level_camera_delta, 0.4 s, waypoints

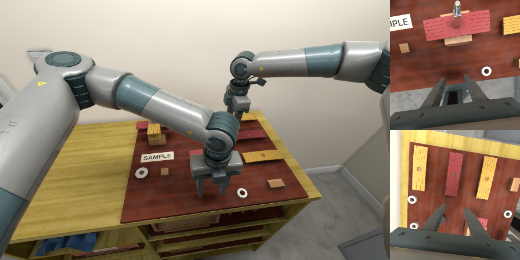R 152 446 504, 0 100 -1, 13 -1 -99, 61. L 52 490 246, -1 100 0, 99 1 13, 60. Base. Camera 558, 0 67 74, 100 0 0

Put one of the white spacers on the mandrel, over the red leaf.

R584520628501500500500 L610510514500500499500 B500500500
